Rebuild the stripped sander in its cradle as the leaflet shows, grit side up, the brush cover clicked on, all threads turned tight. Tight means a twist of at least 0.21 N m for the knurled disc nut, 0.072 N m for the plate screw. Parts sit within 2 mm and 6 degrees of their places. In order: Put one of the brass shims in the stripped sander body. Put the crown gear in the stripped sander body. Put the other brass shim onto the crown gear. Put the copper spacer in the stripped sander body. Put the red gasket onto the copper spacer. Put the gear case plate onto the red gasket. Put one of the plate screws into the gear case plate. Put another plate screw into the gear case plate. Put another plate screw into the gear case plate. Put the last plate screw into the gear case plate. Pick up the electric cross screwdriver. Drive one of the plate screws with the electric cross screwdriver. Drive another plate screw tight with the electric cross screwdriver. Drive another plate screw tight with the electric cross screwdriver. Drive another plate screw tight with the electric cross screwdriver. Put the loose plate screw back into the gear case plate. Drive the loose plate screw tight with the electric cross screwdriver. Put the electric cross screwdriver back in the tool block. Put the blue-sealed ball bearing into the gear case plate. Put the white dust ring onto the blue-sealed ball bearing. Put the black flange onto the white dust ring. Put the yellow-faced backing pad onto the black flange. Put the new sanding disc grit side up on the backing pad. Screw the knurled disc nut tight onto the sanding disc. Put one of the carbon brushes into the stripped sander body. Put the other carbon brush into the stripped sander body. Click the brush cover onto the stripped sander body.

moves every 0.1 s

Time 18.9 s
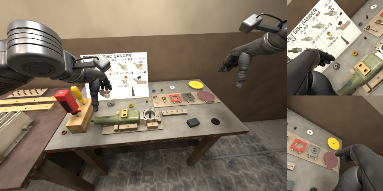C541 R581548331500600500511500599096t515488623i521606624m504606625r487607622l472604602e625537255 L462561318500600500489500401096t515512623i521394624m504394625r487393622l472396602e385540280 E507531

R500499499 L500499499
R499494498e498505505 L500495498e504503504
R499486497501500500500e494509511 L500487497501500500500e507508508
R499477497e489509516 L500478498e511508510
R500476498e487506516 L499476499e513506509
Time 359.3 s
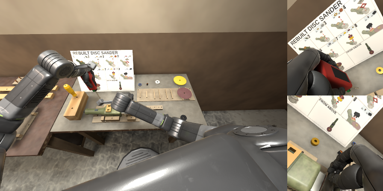C554 R473638330500600500496500600000t515542624i524553625m507552625r491541564l479539558e544621286 L430600344500600500511500401036t515479624i521429626m504429625r488430621l472433609e386579262 E483553

R501484499500498500500
R501474499500493500500
R501467499500485500500
R502467500500475500500e513488521
R505471499500468500500e528483530
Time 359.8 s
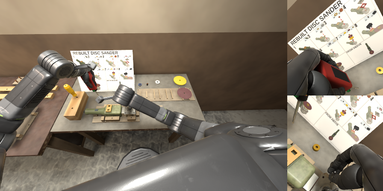C554 R473626330500600500474500596000t515542624i524553625m507552625r491541564l479539558e546618292 L430601344500600500511500401036t515479624i521429626m504429625r488430621l472433609e386579262 E483553

R511477496500465501500e539482528
R520483491500464501500
R528487488500464501500
R534491485500464500500
R539495484500463500500
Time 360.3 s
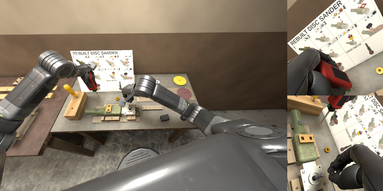C554 R483619326500600501425500566000t515542624i524553625m507552625r491541564l479539558e566612300 L430601344500600500511500401036t515479624i521429626m504429625r488430621l472433609e386579261 E483553

R542497482499463500500
R545499481499464500500
R544502481499464501500
R543506482499464500500
R539510484499464500500
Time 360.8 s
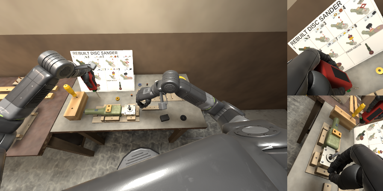C554 R503620318500600500401500512000t515542624i524553625m507552625r491541564l479539558e594602296 L430601344500600500511500401036t515479624i521429626m504429625r488430621l472433609e385579261 E483553

R535516486500464500500
R529526488500464501500
R521536491499465500500
R513547494499465500500
R505555496500465500500
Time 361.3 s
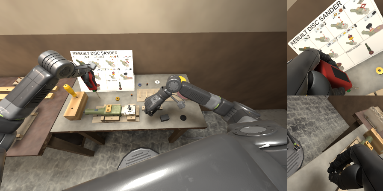C554 R514636314499600500410499456000t515542624i524553625m507552625r491541564l479539558e603597293 L430601344500600500511500401036t515479624i521429626m504429625r488430621l472433609e385579262 E483553

R501556498500471500500
R500549499501481500500
R500534499501490500500 Lt501463486i499520494m501510497r501507498
R500516499
R500504499
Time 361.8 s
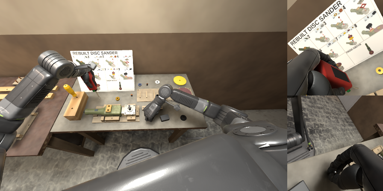C554 R514654313499600500423499436000t515542624i524553625m507552625r491541564l479539558e596603292 L430601344500600500511500401036t515479624i520428626m504429625r488430621l472433609e385579261 E483553

hold
hold
hold
R500498499
R499498499
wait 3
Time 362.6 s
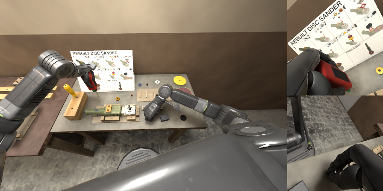C554 R514654313499600500423500436000t515542624i524553625m507552625r491541564l479539558e596603293 L430601344500600500511500401036t515479624i520428626m504429625r488430621l472433609e385579261 E483553

R500500499
R500501499
hold
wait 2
Rt501501500
hold
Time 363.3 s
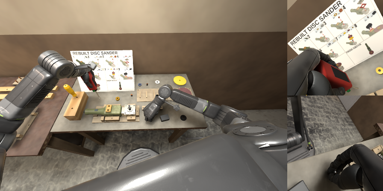C554 R514654313499600500423500436000t515542624i524553625m507552625r491541564l479539558e596603293 L430601344500600500511500401036t515479624i520428626m504429625r488430621l472433609e385579261 E483553

Rt500499500i500501500m500501500
Rt500499500i500502500m500502500
Rt500498500i500503500m500503500
Rt500497500i500503500m500503500
Rt500494500i500506500m500505500
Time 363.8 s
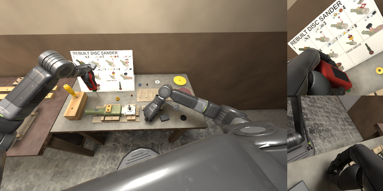C554 R514654313499600500423500436001t515540625i524556625m507555625r491541564l479539558e596603293 L430601344500600500511500401036t515479624i520428626m504429625r488430621l472433609e385579261 E483553

Rt500489500i500510500m500510500r500500501l500500501
Rr500500502l500500502
hold
hold
hold
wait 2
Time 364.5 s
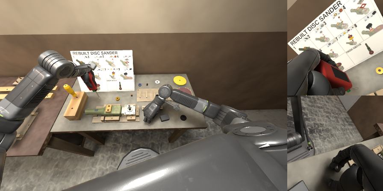C554 R514654313499600500423500436021t515529625i524565625m507565625r491541566l478539559e596603293 L430601344500600500511500401036t515479624i520428626m504429625r488430621l472433609e385579261 E483553

Rm498489497
Rm498486494
Rm499487493
Rm500487492
Rm500489492
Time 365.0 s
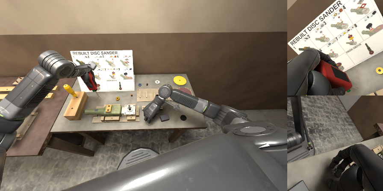C554 R514654313499600500423500436014t515529625i524565625m505550618r491541566l478539559e596603293 L430601344500600500511500401036t515479624i520428626m504429625r488430621l472433609e385579261 E483553

Rm500491493
hold
hold
hold
R500493499
R500487499
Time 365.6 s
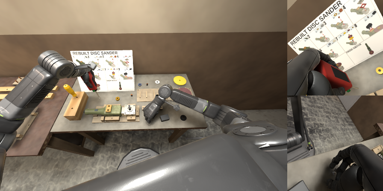C554 R514654313499600500423500436009t515529625i524565625m505540610r491541566l478539559e596603293 L430601344500600500511500401036t515479624i520428626m504429625r488430621l472433609e385579261 E483553

R501487499
hold
hold
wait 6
Rt500498500i500502501m500500499
Rt500490502i499512503m500499496
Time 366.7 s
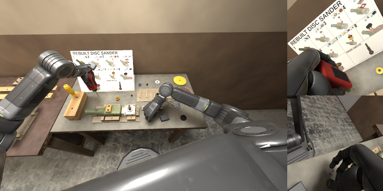C554 R514651313499600500423500436009t515528625i524566625m505540610r491541566l478539559e597602293 L430601344500600500511500401036t515479624i520428626m504429625r488430621l472433609e385579261 E483553

Rt500476502i496526502m501498482
Rt500468499i493533498m501501472
Rt500470496i493526495m501504475
Ri495514496m501506484
hold
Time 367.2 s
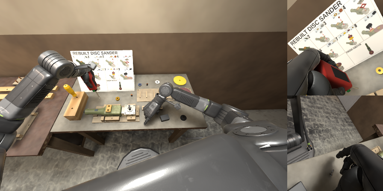C554 R514651313499600500423500436067t515490623i516604624m506542577r491541566l478539559e597602293 L430601344500600500511500401036t515479624i520428626m504429625r488430621l472433609e385579261 E483553

hold
Rt500499500
hold
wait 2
R499497499499506499500t500509502i500490502
R499495499498512499500t500514502i500485502
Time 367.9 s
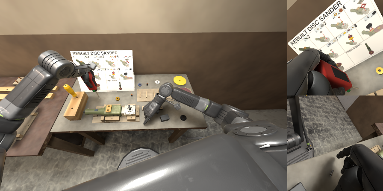C554 R514650313500600500421500439064t515492624i515599625m506544575r491541566l478539559e597602293 L430601344500600500511500401036t515479624i520428626m504429625r488430621l472433609e385579261 E483553

R498496499497518498500t500515500i500484497
R498499499497521498500t500511495i500488491
R498501500496523498500t500509490i500489484
R499502500496524499500t501511484i501490487e508504486
R499502500496524499500t501510487i502490492
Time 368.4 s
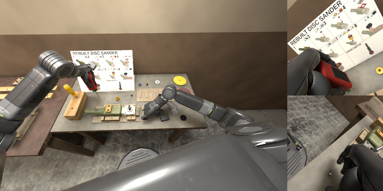C554 R513651313502600493404499471031t516513612i516577609m506544575r491541566l478539559e600603289 L430601344500600500511500401036t515479624i520428626m504429625r488430621l472433609e385579261 E483553

R499502500496524499500t501512492i502490498 Lt500463486i501520494
R499501500495524500500t501510497i501490499
R499501500495524501500t501511499i500495500
R499501499495524501500i500495500
R499502499496524501500t500505500i500496500
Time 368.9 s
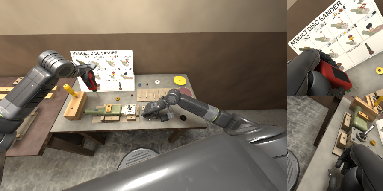C554 R512652313497599484401498510011t517529607i517565608m506544575r491541566l478539559e604604282 L430600344500600500511500401036t514479624i521429626m505429625r488430621l472433609e385579262 E483553

R499502499496524502500t499500500i500499500
R500502499496524502500t500500498i501494497m500500498r500500499l500500499
R500501500495524503500t500498500i500499500m499500500r499500500l501500500
R499502499495524503500t500501500i500499500
R499502499496524504500t501507498i501494498m500500499r500500499l500500499e499511474
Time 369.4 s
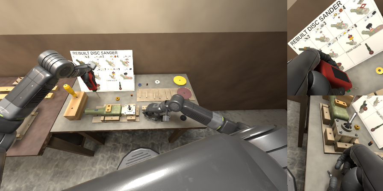C554 R511653313486597480412497548008t517529606i518562607m506543574r490541566l479539559e606606273 L430600344500600500511500401036t514479624i521429626m505429625r488430621l472433609e385579262 E483553

R499502499496524504500t501502500i500501500m501500500r500500501l500500501 Lt502463487m499510497
R500501499496523504500t500502500i500499500r500499500l500501500
R500502499496523504500t500499501i499503501m500500501r500500501l500500501
R500502499497524504500i500502501
R499503499497523505500
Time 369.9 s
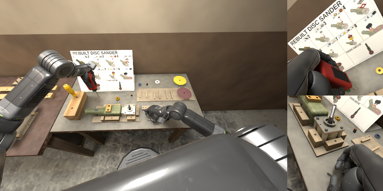C554 R511654313471594482438496578006t518532606i518562608m506543574r490540566l478539560e604612259 L430600344500600500511500401036t514479624i521429626m504429625r488430621l472433609e385579262 E483553

R500504498498520504500
R500506498499514503500
R500505499500508502500
R500502500500503501500
hold
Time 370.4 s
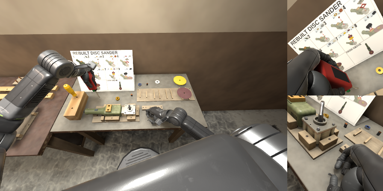C554 R510656313464592486452495588006t518532606i518563608m506543574r490540566l478539560e600616248 L430600344500600500511500401036t514479624i521429626m504429625r488430621l472433609e385579262 E483553

hold
R501503500500505499500
R502506500499509499500
R501508499
R501507500500504500500 Lt503463486
R500505500
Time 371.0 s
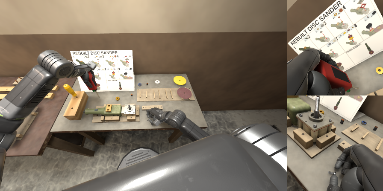C554 R511658314464593488459496591006t518532606i518563608m506543574r490540566l478539560e597618244 L430600344500600500511500401036t514479624i521429626m504429625r488430621l472433609e385579262 E483553

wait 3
Rt500499501
hold
R500500501
hold
Rt499499500
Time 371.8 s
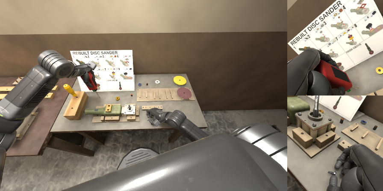C554 R511659314464593489460495592007t518531606i518563608m506543574r490540566l478539560e596618244 L430600344500600500511500401036t515479624i521428626m504429625r488430621l472433609e385579262 E483553

hold
hold
hold
R501499500t499500501
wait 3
Rt500505500i500495500
hold
Ri500495500
Ri501495500
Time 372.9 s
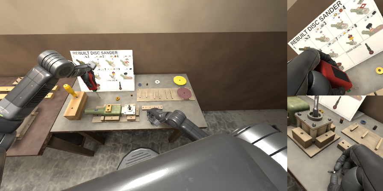C554 R511659314464593489460495592000t518535607i518558608m506543574r490540566l478539560e596618244 L430600344500600500511500401036t515479624i521428626m504429625r488430621l472433609e385579262 E483553

Rt500501500i501495500
Rt500499500i500499500
Rt500499498i500499498m500500499r500500499l501500499
R499500499m500500497r500500497l501500498
Rt500502499i500497499l501500497
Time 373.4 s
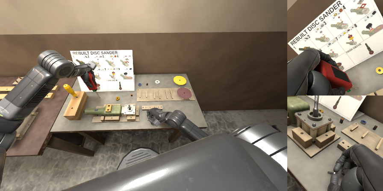C554 R511659314464593489460495592000t518535605i519555607m506543572r490540564l479539558e596618244 L430600344500600500511500401036t515479624i521428626m504429625r488430621l472433609e385579262 E483553

Rm500500497r500500497
R500500500m500500497l500501498
R500501500r500501498
Rl500501499
Rl500500499
Rr500500499
hold
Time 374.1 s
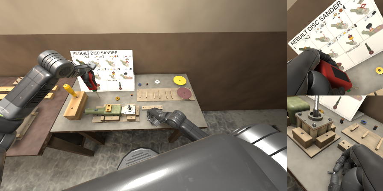C554 R511659314464593489460495592000t518535606i519554608m507543569r490541561l479540555e596618244 L430600344500600500511500401036t515479624i521428626m504429625r488430621l472433609e385579262 E483553

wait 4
R500500500
hold
hold
hold
R500499499
R500497499
R500496500
R500496500
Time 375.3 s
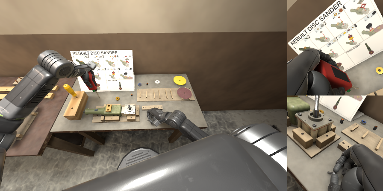C554 R511658314464593489460496592000t518535606i519554608m507543569r490541561l479540555e596618244 L430600344500600500511500401036t515479624i521428626m504429625r488430621l472433609e385579262 E483553

hold
hold
hold
R499488503501496498500
R498478507502492495500
R497477513505486490500
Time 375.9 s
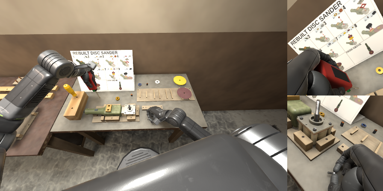C554 R510654315467594489456495590000t518535606i519554608m507543569r490541561l479540555e597618248 L430600344500600500511500401036t515479624i521428626m504429625r488430621l472433609e385579262 E483553

R497487516508482487500
R496493519511479485500
R496495519512478485500
R496495518513478487500
R496495517514478488500
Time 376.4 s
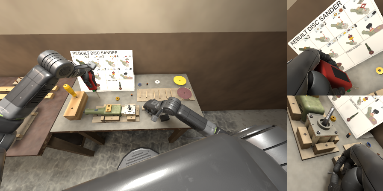C554 R510651324492600498428495570000t518535606i519554608m507543569r490541561l479540555e597615267 L430600344500600500511500401036t515479624i521428626m504429625r488430621l472433609e385579262 E483553

R497495517516478489500
R497495517517478490500
R498495517518478492500
R498495517518478493500
R499495517519478495500
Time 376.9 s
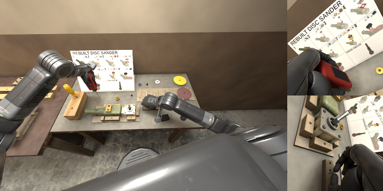C554 R509649333503597525408493538000t518535606i519554608m507543569r490541561l479540555e599610278 L430600344500600500511500401036t515479624i521428626m504429625r488430621l472433609e385579262 E483553

R499495516519478496500
R500496516520479498500
R500498516519480499500
R500506512516484500500
R500512509511489501500
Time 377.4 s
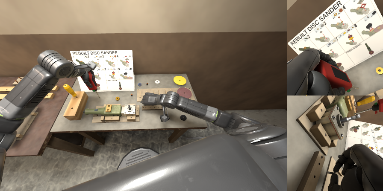C554 R508648342494584553400491503000t518535606i519554608m507543569r490541561l479540555e604603283 L430600344500600500511500401036t515479624i521428626m504429625r488430621l472433609e385579262 E483553

R500512504505494501500
hold
R500500499
hold
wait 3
R500498498
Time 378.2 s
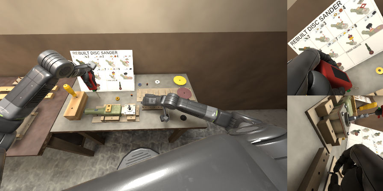C554 R508651343491582557400490497000t518535606i519554608m507543569r490541561l479540555e605602284 L430600344500600500511500401036t515479624i521428626m504429625r488430621l472433609e385579262 E483553

hold
hold
R500499499
Lt503463487i499520494m501510497
hold
R500500499
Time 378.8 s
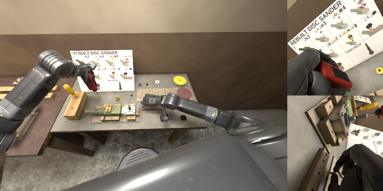C554 R508651343491582557400490497000t518535606i519554608m507543569r490541561l479540555e605602283 L430600344500600500511500401036t516479624i520428626m504429625r488430620l472433609e385579262 E483553

R500502499
R500503499
R500504498
R500503497
R500501496
